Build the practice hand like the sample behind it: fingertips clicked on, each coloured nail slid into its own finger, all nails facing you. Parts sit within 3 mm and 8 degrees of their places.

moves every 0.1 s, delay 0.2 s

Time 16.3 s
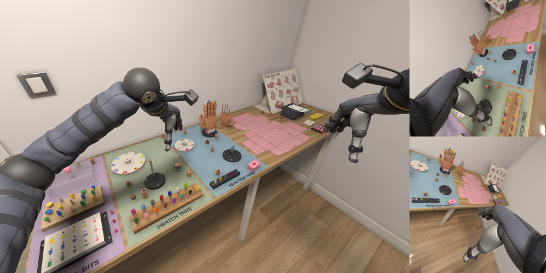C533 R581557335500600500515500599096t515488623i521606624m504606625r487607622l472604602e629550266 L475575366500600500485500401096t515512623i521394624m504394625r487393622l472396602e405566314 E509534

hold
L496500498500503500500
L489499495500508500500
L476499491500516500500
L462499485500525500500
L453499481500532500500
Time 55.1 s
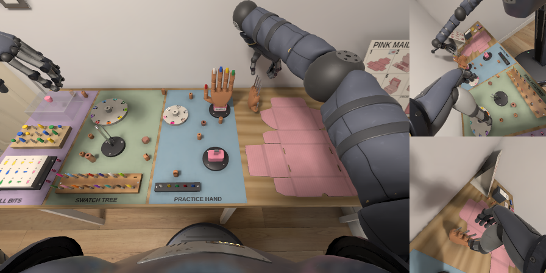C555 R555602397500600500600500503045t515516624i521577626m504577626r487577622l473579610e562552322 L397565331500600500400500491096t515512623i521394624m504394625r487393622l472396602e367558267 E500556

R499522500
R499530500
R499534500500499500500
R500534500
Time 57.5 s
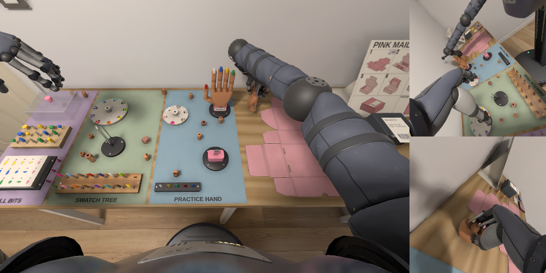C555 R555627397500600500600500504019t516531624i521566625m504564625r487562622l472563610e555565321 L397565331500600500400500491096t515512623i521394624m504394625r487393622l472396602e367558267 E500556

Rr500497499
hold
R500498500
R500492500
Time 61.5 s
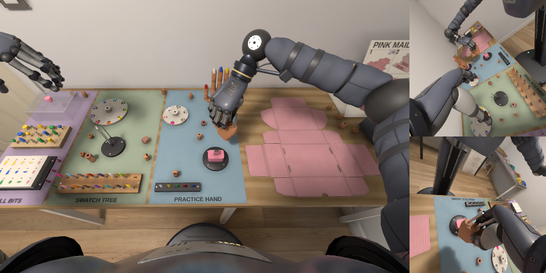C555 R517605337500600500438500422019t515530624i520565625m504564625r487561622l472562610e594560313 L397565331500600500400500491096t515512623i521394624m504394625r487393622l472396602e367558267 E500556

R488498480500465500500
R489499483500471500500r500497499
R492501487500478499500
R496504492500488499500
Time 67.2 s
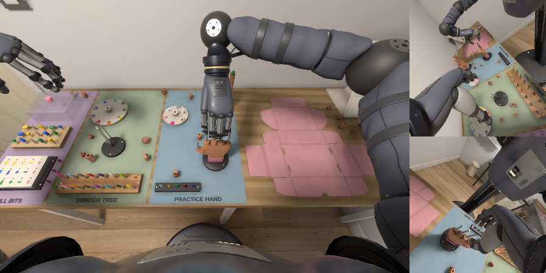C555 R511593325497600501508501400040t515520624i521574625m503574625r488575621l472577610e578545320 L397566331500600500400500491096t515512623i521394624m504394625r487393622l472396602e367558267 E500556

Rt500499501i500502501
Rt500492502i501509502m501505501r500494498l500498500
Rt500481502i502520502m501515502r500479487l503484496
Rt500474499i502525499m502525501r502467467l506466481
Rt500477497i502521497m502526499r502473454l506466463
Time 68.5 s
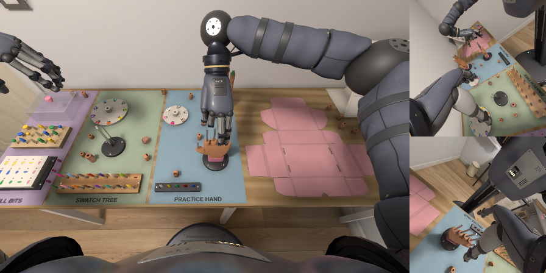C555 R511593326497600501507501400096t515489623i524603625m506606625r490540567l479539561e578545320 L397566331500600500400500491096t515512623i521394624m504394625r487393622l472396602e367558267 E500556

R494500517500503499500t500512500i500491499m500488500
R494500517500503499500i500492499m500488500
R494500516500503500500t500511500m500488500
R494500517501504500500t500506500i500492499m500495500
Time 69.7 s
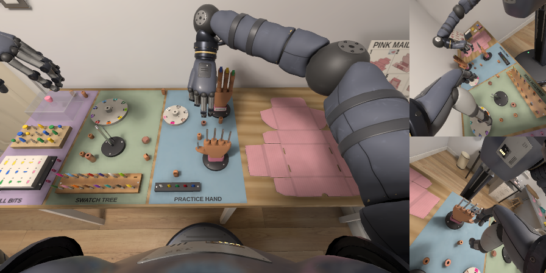C555 R502599347499600500489500401036t515521624i524572625m506572625r490540566l479539560e561548322 L397565331500600500400500491096t515512623i521394624m504394625r487393622l472396602e367558267 E500556

R486556501500508499500i500498500m500498500e484526497
R490552499501506500500t501505499i500497499m500497499r500500498l500500498
R494540499501503500500t500501500i500499500m500499500r499500500l501500500
R498525500t500505499i500497499m500497499r500500499l500500499
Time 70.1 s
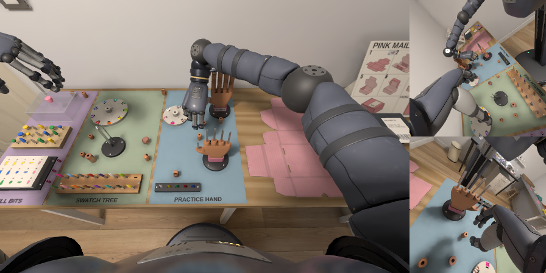C555 R496622349500600499477499403028t515525624i523568625m506568625r490540566l479539559e553559322 L397566331500600500400500491096t515512623i521394624m504394625r487393622l472396602e367558267 E500556

R499513500t500501500i500501500m501500500r500500501l500500501
R500507500t500499500m500501500
R500503500
Ri500500501
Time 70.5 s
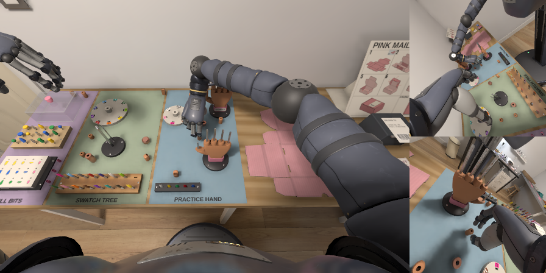C555 R495632349500600500476500403023t515528624i523566625m506566625r490540565l478539559e549566320 L397566331500600500400500491096t515512623i521394624m504394625r487393622l472396602e367558267 E500556

hold
hold
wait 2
R501506499500501501500
R501513499t500503500i500497499m500497500
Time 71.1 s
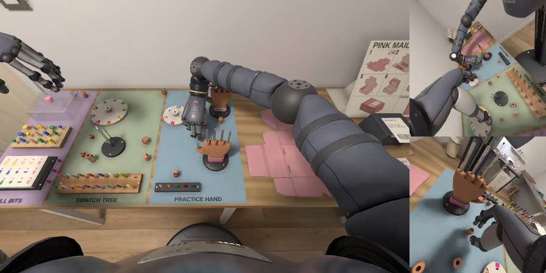C555 R495632349500600500476500403026t515526624i523567626m506568625r490540566l478539559e549566320 L397566331500600500400500491096t515512623i521394624m504394625r487393622l472396602e367558267 E500556

R501515500m500499500
R500513500i500498500m500498501
R500508500i500499500m500499500
Rt500504499i500498500m500498499r500500497l501500498
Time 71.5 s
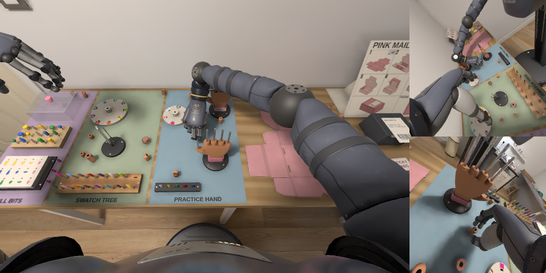C555 R495637349499600500475500403021t515529624i523565625m506566625r490540566l478539559e549569320 L397566331500600500400500491096t515512623i521394624m504394625r487393622l472396602e367558267 E500556

R500500500t500501500i500499500m500499499r500500501l501500500
Rt500503500i500499500m500498500r500500499l500500499
Rt500502501i500496500m500497501r500500502l500500501
Rm500497501
Rt500503500i500496500m500496500r500500501
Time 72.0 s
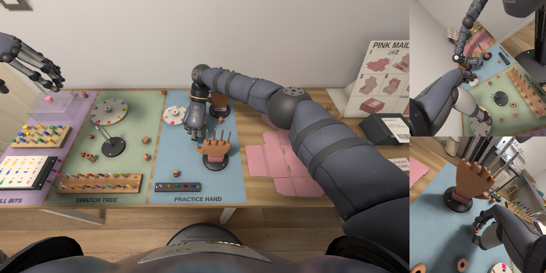C555 R495639349499600500475500403016t515532624i523562625m506563625r490540565l479539559e548570319 L397566331500600500400500491096t515512623i521394624m504394625r487393622l472396602e367558267 E500556

Rt500501500i501500500m500499500
Rt500505499i500498500m500498499r500500498l500500499
Rr500500497l500500497
Rt500505499m500497499r500500497
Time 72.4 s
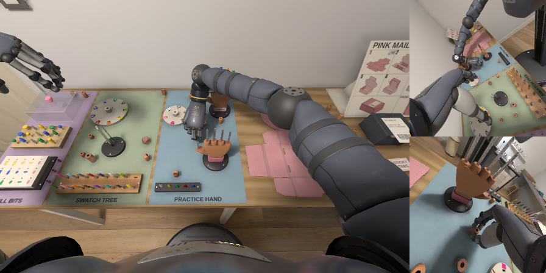C555 R495639349499600500475500403012t515533624i524560625m506561625r490540566l479539559e548570319 L397566331500600500400500491096t515512623i521394624m504394625r487393622l472396602e367558267 E500556

Ri499497499r500500497l501501497
Rt500505499
Rm500497499r500501498l500501498
R501499500r500501498
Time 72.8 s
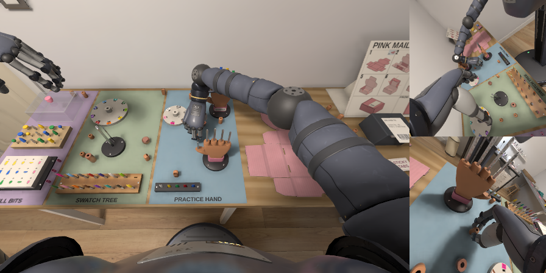C555 R495639349499600500475500403010t515534624i524559626m506560625r490540562l479540556e548570319 L397566331500600500400500491096t515512623i521394624m504394625r487393622l472396602e367558267 E500556

R500493500
R500485500t501506498r500501498
R500471500500499500500l501500499e507482505
R500460500500498500500e508474506
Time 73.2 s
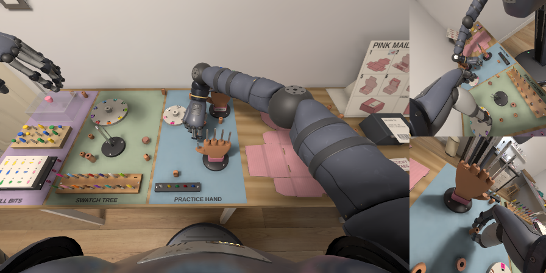C555 R495637349499600500475500403010t515534625i524559625m506560625r490541560l478540554e548570319 L397566331500600500400500491096t515512623i521394624m504394625r487393622l472396602e367558267 E500556

R500457500500497500500
R500463501500495500500
R500474501
R499482500499497500500
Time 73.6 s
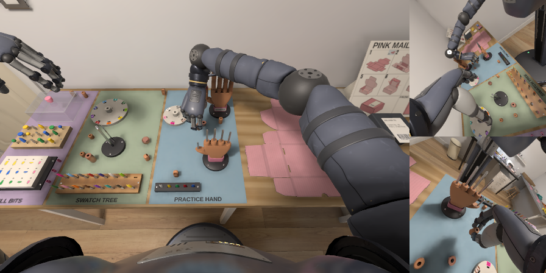C555 R495620349499600500479500402010t515535624i524559625m506560625r490542559l479540554e552561321 L397566331500600500400500491096t515512623i521394624m504394625r487393622l472396602e367558267 E500556

R499480497499496500500
R500475492500494499500
R500475482500493499500
R500480472500492500500e517487501
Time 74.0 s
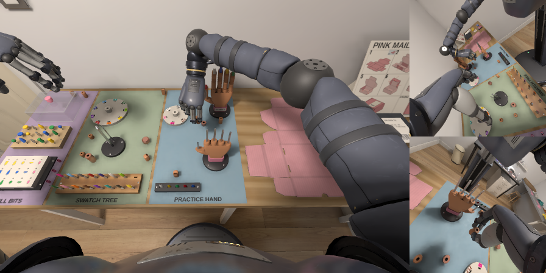C555 R495611349500600500485500401010t515535624i524559625m506560625r490542559l479540554e551556322 L397566331500600500400500491096t515512623i521394624m504394625r487393622l472396602e367558267 E500556

R500489462500492500500e521493500
R500496457500493500500e520497500
R500501464499494500500
R500504475499496500500
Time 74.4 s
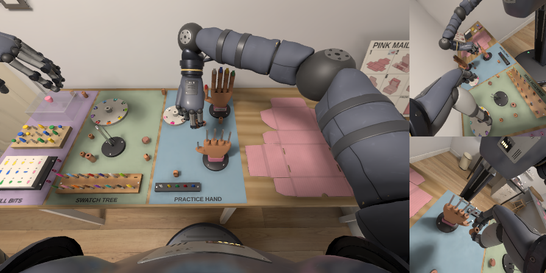C555 R494604335500600501497501400010t515535624i524559625m506560625r490542559l479540554e558552322 L397566331500600500400500491096t515512623i521394624m504394625r487393622l472396602e367559267 E500556

R500505488
R500507496
R500506500t500505499i500497499
R500504500
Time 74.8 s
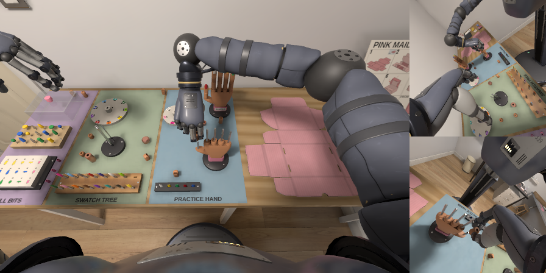C555 R495605326500600500501500400010t515535624i524559625m506560625r490542559l479540554e562551322 L397565331500600500400500491096t515512623i521394624m504394625r487393622l472396602e367558267 E500556

hold
hold
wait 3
R501501501498500501500
R503503502496500503500
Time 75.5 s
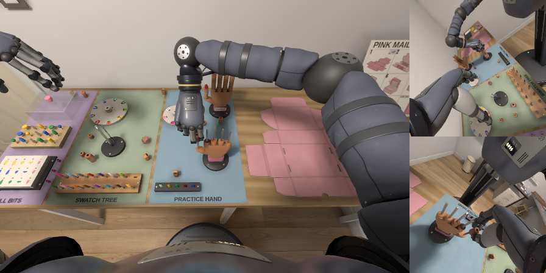C555 R494606326500600500501500400010t515534624i524559625m506560625r490542559l479540554e562553322 L397565331500600500400500491096t515512623i521394624m504394625r487393622l472396602e367558267 E500556

R503507502
R501511501
R500517499
R500522498e499509499
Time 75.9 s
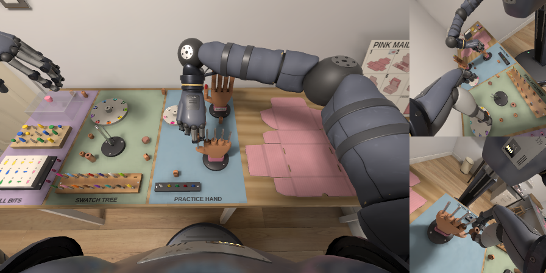C555 R495608327497600496501496400010t515534624i524559625m506560625r490542559l479540554e563555322 L397565331500600500400500491096t515512623i521394624m504394625r487393622l472396602e367558267 E500556

R500520498e499508499
R500514499e497506500
R501508500
hold
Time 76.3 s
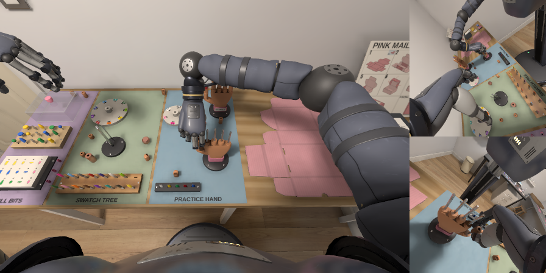C555 R495616326497600496501496400010t515534624i524559625m506560625r490542559l479540554e562559322 L397566331500600500400500491096t515512623i521394624m504394625r487393622l472396602e367558267 E500556

hold
hold
R501501500t501504499
R501503500r500500501l500500501
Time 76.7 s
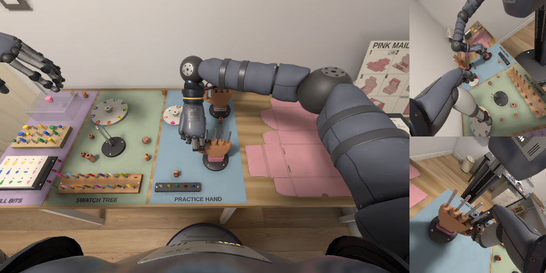C555 R495618326497600496501497400010t514535624i524559625m506560625r490542559l479540554e562560322 L397566331500600500400500491096t515512623i521394624m504394625r487393622l472396602e367558267 E500556

R501505500i499498500
R500505500
R500505500
R501504500
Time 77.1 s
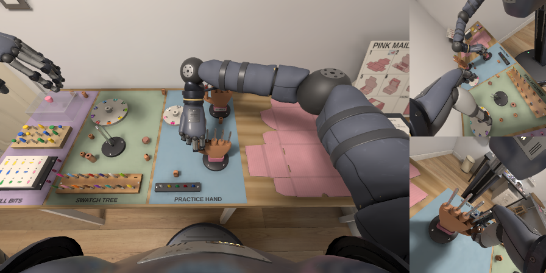C555 R495620326497600496501496400010t514535624i524559625m506560625r490541560l479540554e562560321 L397566331500600500400500491096t515512623i521394624m504394625r487393622l472396602e367558267 E500556

hold
hold
hold
Lm500501500
Li498500500m500515500r500508501l500502501
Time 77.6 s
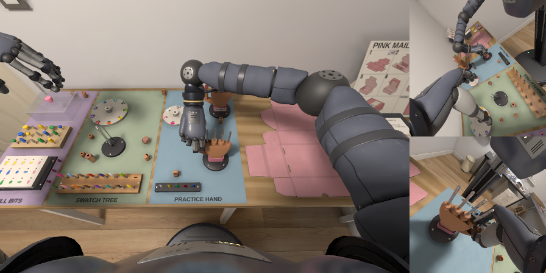C555 R495621326497600496501496400010t515534624i524559626m506560625r490541560l479540554e562561321 L397566331500600500400500491096t515512623i521394624m504394625r487393622l472396602e367558267 E500556

Li496500500m500547485r500538496l502520507
Li495500500m501555465r502563471l505552498
Lm502542453r502553450l507562471
Li498500500m502517464r502526452l505541452
Lr501505473l502514462
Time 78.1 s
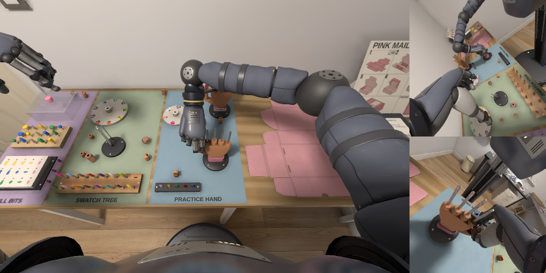C555 R495621326497600496501496400010t515534624i524559626m506560625r490541560l479540554e562561321 L397566331500600500400500491080t515512623i517394624m504439610r487434616l474420609e367558267 E500556

Ll500499482
hold
R500501500 Lr500500498
R500503500
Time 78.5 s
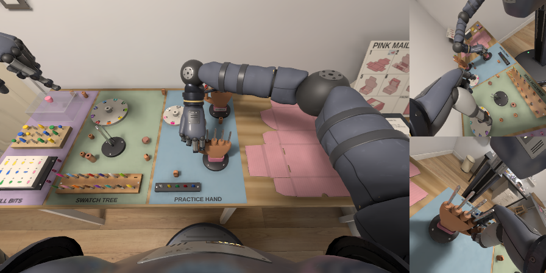C555 R495621326497600496501497400010t515534624i524559626m506560625r490541560l479540554e562561321 L397566331500600500400500491072t515512623i516395624m506456575r490460568l478462562e367558267 E500556

R501504500t501502500i500499500m500499500
Rt499500500i500499500m500500501
Rt500499500i500502500m500501500
Rt500497500i500503500m500503500
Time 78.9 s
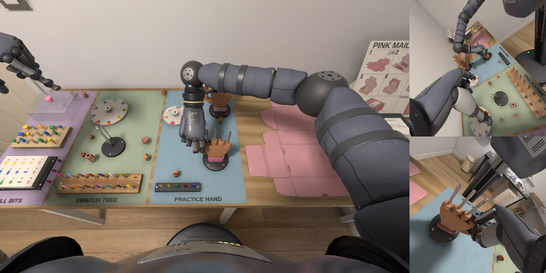C555 R495622326497600496501496400010t514534624i524559626m506560626r490541560l479540554e562562321 L397566331500600500400500491072t515512623i515394624m506456574r490460566l478461560e367558267 E500556

Rt501496500i500505500m500504499
Rt501495500i500506500m500505500r500500502l500500501
Rm500503500r500499503l500499502
Rr500499504l500499504
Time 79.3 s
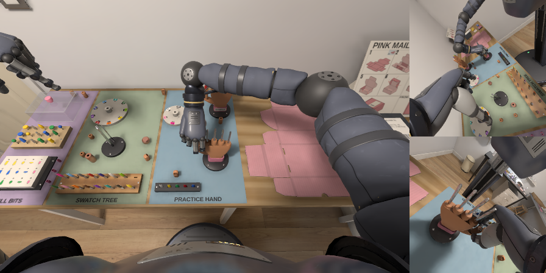C555 R495622326497600496501497400016t514531625i524562626m506563626r490541560l479540554e562562321 L397566331500600500400500491072t515512623i515394624m506456574r490460566l478461560e367558267 E500556

Rr500499503l501499503
Rl500500502
R500496499r500500502l500500501 L503502500501499500500t500498501i500502501l500500499
R500489499l500500501 L507507499502498501500t500494502i500506502m500500498r500499498l501500498
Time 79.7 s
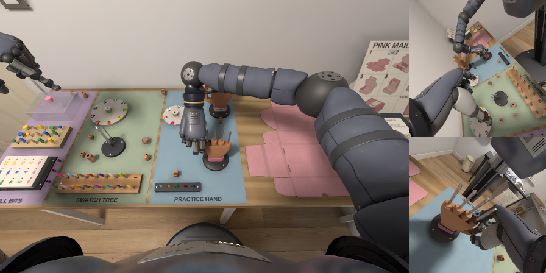C555 R495622326497600496501496400023t515528625i524566626m506566626r491540564l479539558e562562321 L397566331500600500400500491072t515512623i515394624m506456574r490460566l478461560e367558267 E500556

R500476500 L511513498504496501500t500495501i500505501m500501500r500499500l501500500
R500460500e501478503 L514517497506495501500t500494501i500505501r500500501
R501450500e504472502 L516518497506494501500t500490500i500509500m500500501l500500501
R502447500500501500500e504471502 L517519497506494501500t500497501i499500500m500500499r500500499l500500499
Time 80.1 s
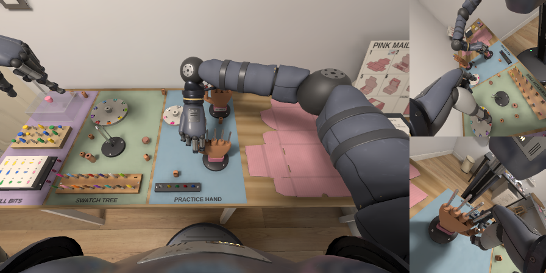C555 R495615326497600496501496400023t515528625i524566626m506566626r491540566l479539559e563557322 L401570331499600504401499486063t515507625i516402626m506457574r490460565l479461559e365558260 E500556

R510450500499504500500i500499500e512475499 L517519497506494501500t500499500i500496499m500499500r500499500l500500499e494488475
R522456501499509500500e527478496 L517519498506494501500t500496499i500502499r500499500l501500500
R536464502500516499500 L518520498507494501500t500492495i500507498m500500501r500500501l500500501
R548472502500521499500 L520521497507494502500t500491492i500507496
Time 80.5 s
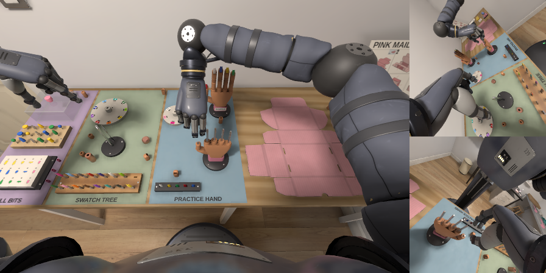C555 R498592326497600496497496400023t515528625i524566626m506566626r491540566l479539559e570545321 L408578330496599513403499477058t515502625i515402626m506456574r490460566l479461559e363554250 E500556

R549480502500521500500 L522523497507493502500t500489486i500508488
R540488502500518500500e546494481 L524527497508491503500t501489486i501511483
R526494502500512499500 L525531497509490503500t501488489i501511486
R514497501500507499500 L527534497510490504500t501489495i501510493
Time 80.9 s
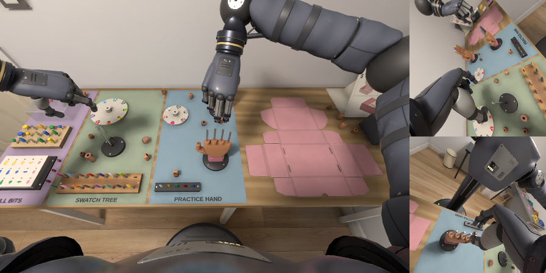C555 R515582327497600498472497404023t515528625i524565626m506566626r491540566l479539559e587542316 L415587330492597521405498469040t516490617i515414621m506456575r490460566l479461560e362550245 E500556

R510498501500505499500 L529537497510490504500i501509498
R516497501500507500500 L531536497510490504500t500497500i500505500
R524496501500510500500 L531534497510490505500i500503500
R531495502500513500500 L530534497510490506500t500501500
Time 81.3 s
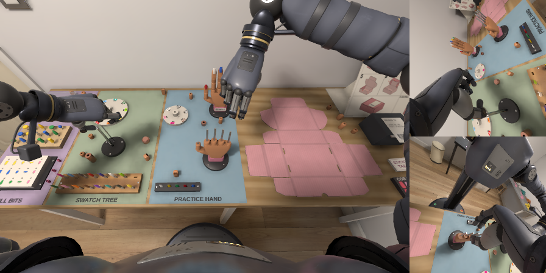C555 R524580328497600498458497409023t515528625i524565626m506566626r491540566l479539559e597541312 L427601329482593532411498455020t517477607i517428608m506456575r490460566l479461560e362551245 E500556

R543493502500519499500e537496471 L530540497510490506500t500499500
R554490503500524499500e545496460 L528544498510490505500t500500499i500503499m500500499r500500499l500500499
R561488503500527500500e544500455 L520542499508493504500i500501500
R564489503500528499500e539501453 L510537499504496502500t500497499i500503499m500500498r500500498l500500498
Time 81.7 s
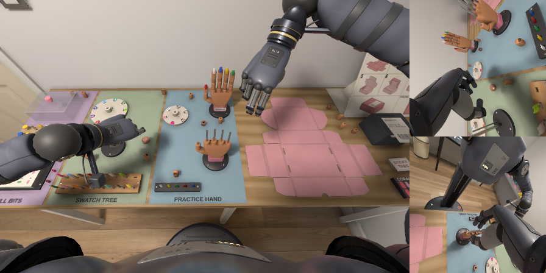C555 R537577329498600499440498420023t515528625i524565626m506566626r491540566l479539559e610541303 L440618327469586541419498442018t517476607i517431608m506456575r490460566l479461560e366570253 E500556

R563489503500528499500e533501453 L502528500t501499500i500499500m500500501r500500501l501500500
R562488503500528499500e527502455 L499517500m500500501r500500501
R562488503500528499500e522502457 L499509501t500501501
R562489503499528499500 L499505500
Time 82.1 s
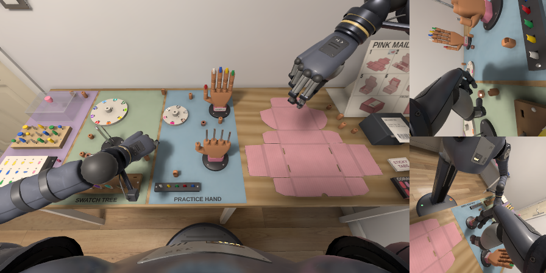C555 R568572331498600500410498456023t515528625i524565626m506566626r491540566l479539559e630541278 L445634327464582544423500436015t517474606i517432607m506457574r490460566l479461559e372587254 E500556

R558490503499526499500 L500502500
R551491503500523498500
R536493503500516498500
R521496502500509499500
